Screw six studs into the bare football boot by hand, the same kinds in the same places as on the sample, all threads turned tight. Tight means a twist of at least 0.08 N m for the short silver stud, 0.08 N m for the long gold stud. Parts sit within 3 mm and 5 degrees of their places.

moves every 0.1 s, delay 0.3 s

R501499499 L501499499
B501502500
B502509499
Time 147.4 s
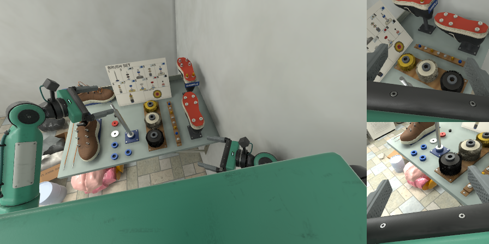C556 R518635306412534535537500593110e569639197 L421604346559545567561529426110e377633235

B504518498
R498500499 B507528497
B510536496
B512544495
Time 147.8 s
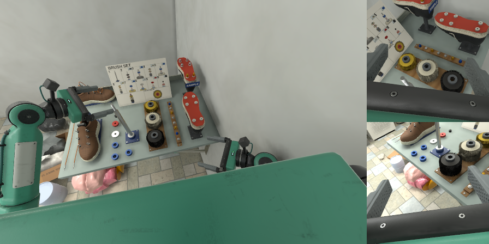C556 R518635306412533534537501593110e567639197 L421604347559545567561529426110e375633235

B513551494
B515557493
B516562493
B517566492
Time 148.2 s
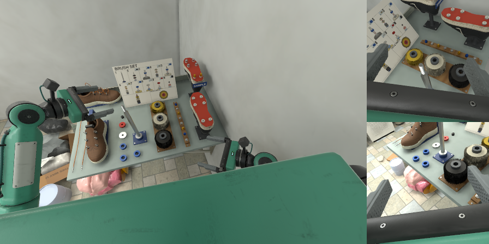C556 R518635306412534534537501593110e569639197 L421604347559545567561529426110e377633235

B518569492
B519570492
B518570492
B518568492
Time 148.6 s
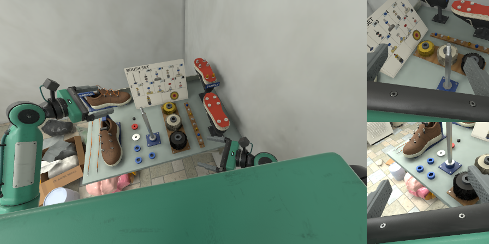C556 R518635306412534534537501593110e569639197 L421604347559545567561529426110e377633235

B517566492
B516563493
B515558494
B514551494
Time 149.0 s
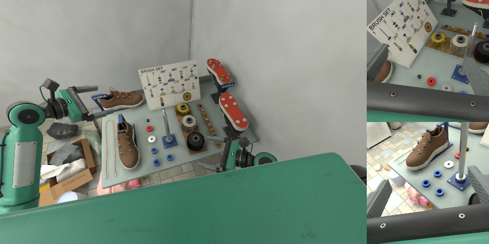C556 R519635306412534534537500593110e570639197 L421604346560544567561529426110e378633235

B512544495
B509537496
B507529497
B505519497
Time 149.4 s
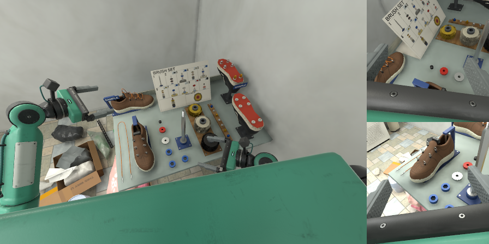C556 R519635306413534535537501593110e571639197 L422604346560544567561528426110e378633235

B503510499
hold
hold
hold
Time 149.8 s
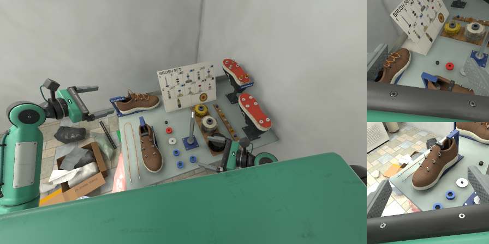C556 R519635306413534535537500593110e571639197 L422604346560544567561528426110e379633235

hold
hold
hold
hold
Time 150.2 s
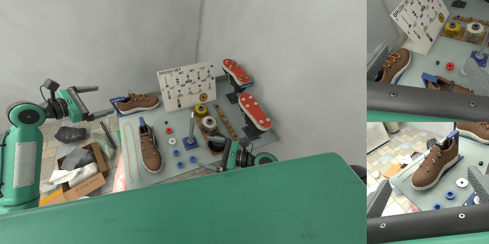C556 R518635306412534534537501593110e569639197 L421604346559545567561529426110e377633235

hold
R502500499 L502499499
R501504499e500505501 L501504499e500505500
R501512499e500513501 L501512499e500513500
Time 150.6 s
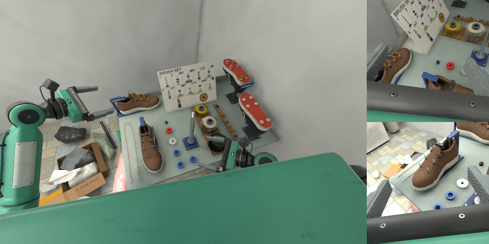C556 R518635306412534534537501593110e569639197 L421604346560545567561529426110e377633235

R501520499e500520500 L501519499e500520500
R501525499e500522499 L501524499e501523499
R501526499e500522499 L501526499e502524498
R501524499e500522500 L501524499e501523498
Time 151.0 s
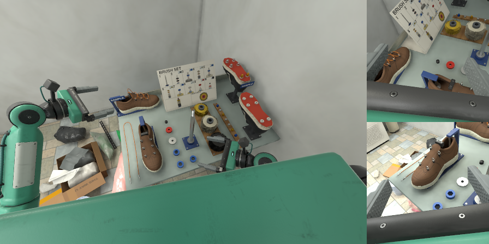C556 R518635306412534534537501593110e569639197 L421604347560545567561529426110e377633235

R501522499e500522500 L501522499e500522500
R501521499e500522501 L501521499e500521500
R501520499e500522501 L501519499e500521501
R501519499e500522501 L501519499e500521501
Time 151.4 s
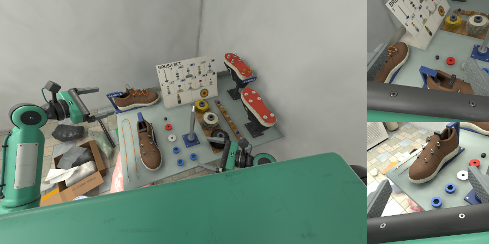C556 R518637306412534534537501593110e569639196 L421606347560544567561529426110e378634234

R501517499e500523502 L501516499e499520502
R501511499e500520503 L501510499e498516504
Re500510502
L501499499
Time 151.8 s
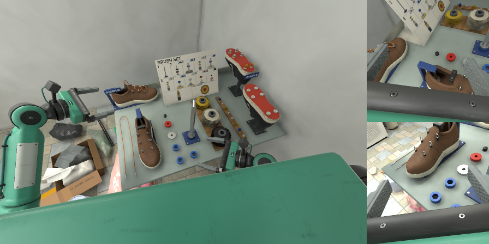C556 R518636306412534534537501593110e569639197 L421605347560545567561529426110e378634234

hold
hold
hold
R497501501500497498500
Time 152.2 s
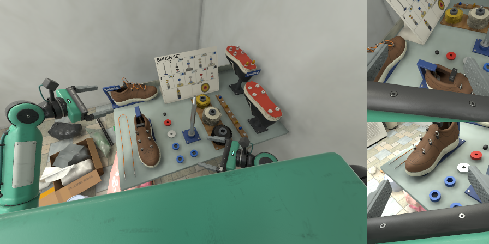C556 R518635306412534535537500593110e569639197 L421604346560545567561529426110e377633235

R493502504501493495496
R488504508501488490500
R483507512502484485496
R479509515505482479500
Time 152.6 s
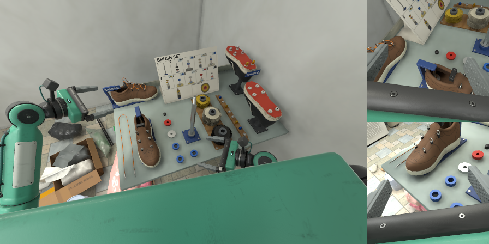C556 R517635307412537531532499595106e571641201 L421604347560545567561529426110e377633235

R476510517508483475495
R475509516512486473500
R477507514515489474496
R481506513518491476500
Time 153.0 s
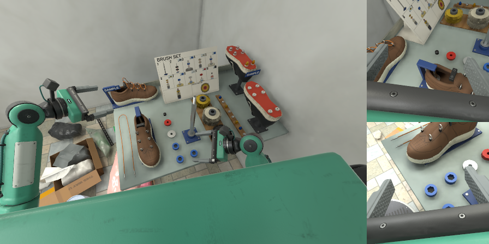C556 R508639312420559514507487599097e578650227 L421604346559545567561529426110e377633235

R486505513521493478496
R490502513524495479500
R493500513525495481496
R497498514527495483500
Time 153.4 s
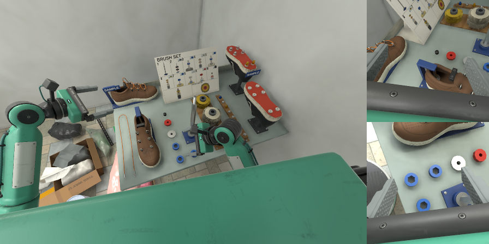C556 R500642318443579522485464592089e579652247 L421604346560545567561529426110e377633235

R500496514529493484496
R501494512531490485500e527493510
R501493510531487487496e534490510 L502499499
R501493508530484488500e540486510
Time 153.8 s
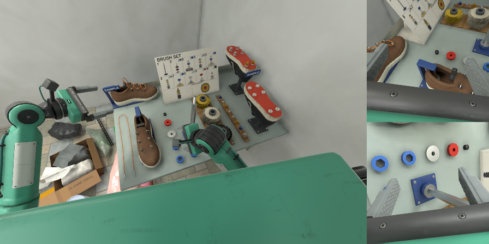C556 R497642324461578550466438570081e583651254 L421604346560545567561529426110e377633235

R500493506528480489495e544482512
R498495503526477491500e547478516
R497498500523474492496e549473520
R498500497519472493500
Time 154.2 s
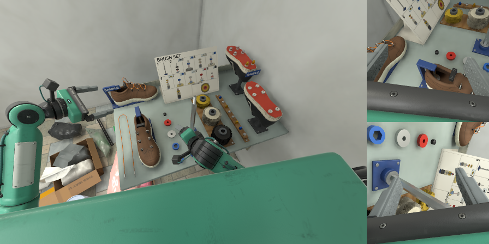C556 R497639328460558571441424529072e598646258 L421604346560545567561529426110e377633235

R500501496516471495496
R506501496511471497500e553449535
R514500497506472498496e553438541
R525497501498477499500
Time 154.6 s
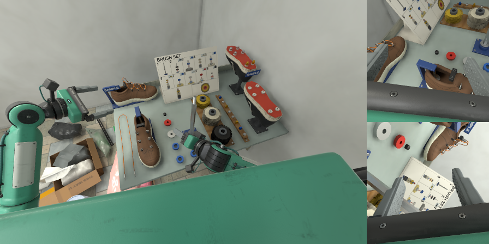C556 R496639328438542566432429481064e618633267 L421604346560545567561529426110e377633235

R534496506491484499496
R541496512486495497500
R544499515482504495496
R545502515480510492500
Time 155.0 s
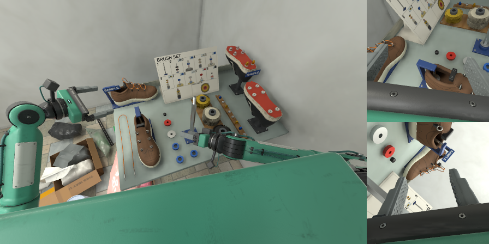C556 R504639328420544542441430459056e638606282 L421604346559545567561529426110e377633234

R546505517479513490495
R546506516478516488500
R547506515477518487496
R547504513477520488500
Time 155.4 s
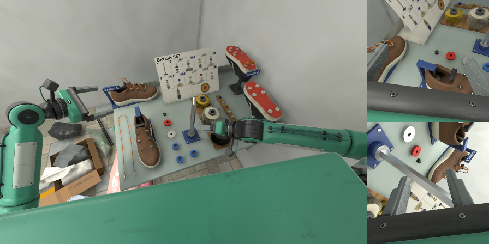C556 R523640335430562536430430486047e647585285 L421604346559545567561529426110e377633234

R547501512477521488496
R547499510477522488500
R547497510478524488496e501487504
R547497511480526488500
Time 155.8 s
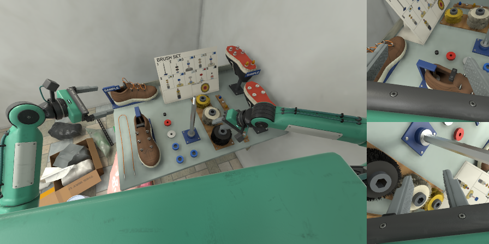C556 R543642341452584528421446528039e650575285 L421604346559545567561529426110e377633234

R546496511482527488496
R546496511484528488500
R545496511486529487497
R539496509489526488500
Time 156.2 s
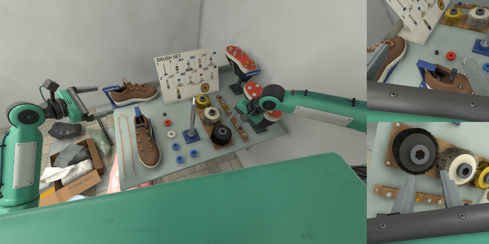C556 R562641346476596513432473568031e651571285 L421604346559545567561529426110e377633234

R532497507492521490500
R522497504495515493500
R514497502498510495500
R507498500499505497500
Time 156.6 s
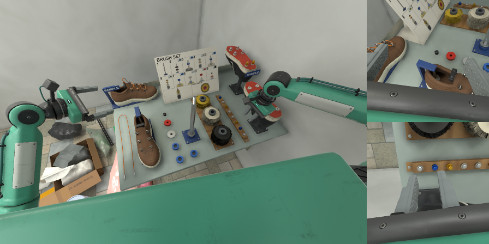C556 R579640350495600502459496591028e650570287 L421604346559545567561529426110e377633234

hold
hold
hold
hold
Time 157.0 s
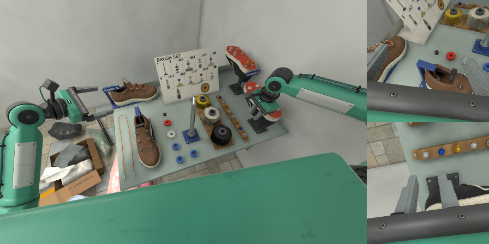C556 R583639351500600500468500595028e650570287 L421604346559545567561529426110e377633234

hold
R499499498
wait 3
R505508498500499500500
R511519498501498500500
R514533498
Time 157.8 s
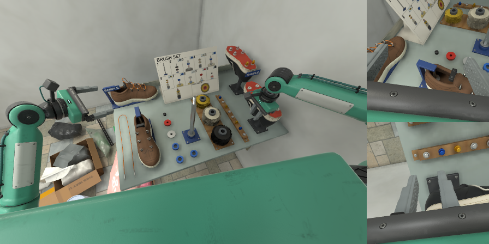C556 R583640351500600500468500595028e650570287 L421604346559545567561529426110e377633234

R514543498
R508549498
R503549499500500499500e493517508
R500545499
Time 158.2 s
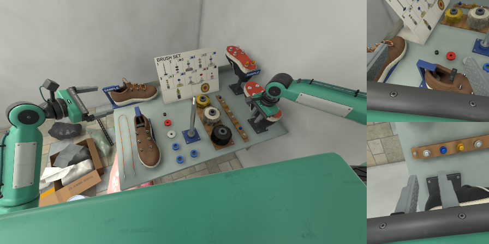C556 R587650351500600500466500594028e651572286 L421604346559545567561529426110e377633234

R499539499
R499529498
R500518499
R500508499
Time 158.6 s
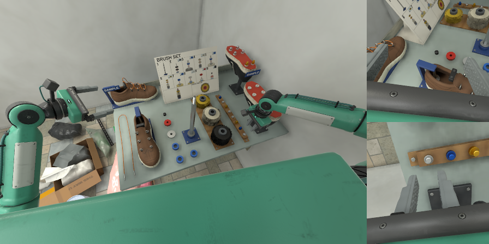C556 R589670351500600500466500594028e648579288 L421604346559545567561529426110e377633234

hold
hold
hold
hold
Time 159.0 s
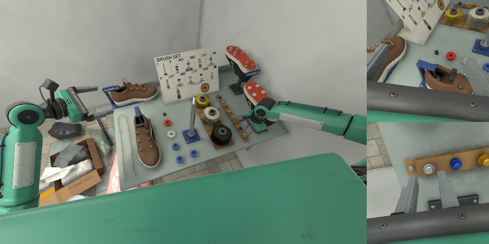C556 R588677350500600500466500594028e647581289 L421604346559545567561529426110e377633234

hold
R500498500
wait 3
R500509500
R500518500
R500521500
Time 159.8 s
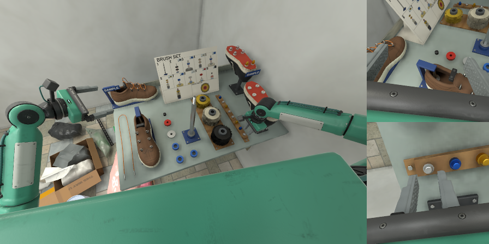C556 R589677351500600500466500594028e647581289 L421604346559545567561529426110e377633234

R500517499
R500511499
R499506499
R500503499
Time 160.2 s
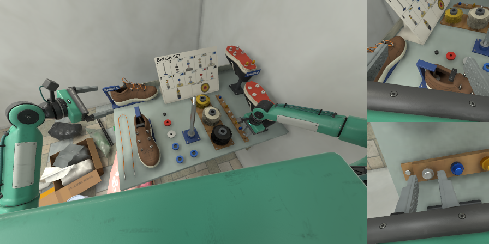C556 R589684351500600500466500594028e645585290 L421604346559545567561529426110e377633234

R500501499500500500472
hold
hold
hold
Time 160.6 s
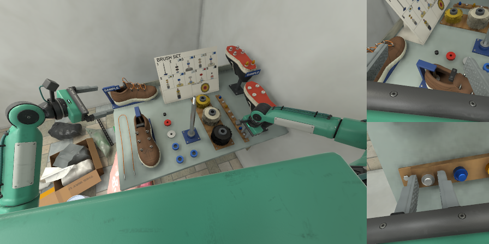C556 R589687351500600500466500594028e644586290 L421604346559545567561529426110e377633234

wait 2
R500494499
R500488499
R500478499
R499468500
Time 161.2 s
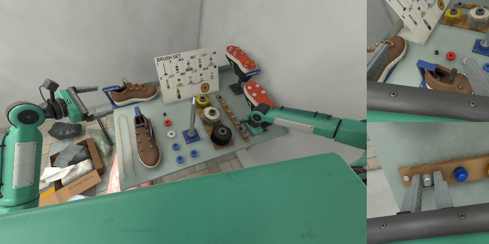C556 R589686351500600500466500594017e644586290 L421604346559545567561529426110e377633234

R497459504
R495454509
R493451517e500487508
R491452524500496500500e496491514
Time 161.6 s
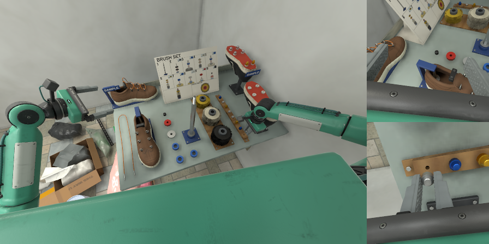C556 R588674352500600500466500594017e647581289 L421604346559545567561529426110e377633234

R489452528500475500500e492494519
R489453528500453500500
R492455529500441500500
R496461530500439499500
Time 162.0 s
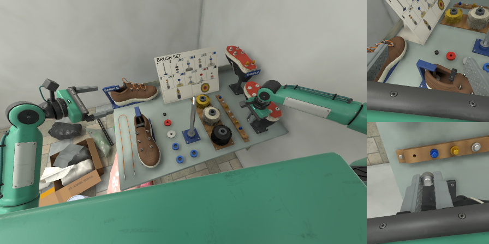C556 R585654361500600500453500588017e646576293 L421604346559545567561529426110e377633234

R501471532500438499500
R505481534500438499500
R510491535500438499500e486498521
R514496535501439499500
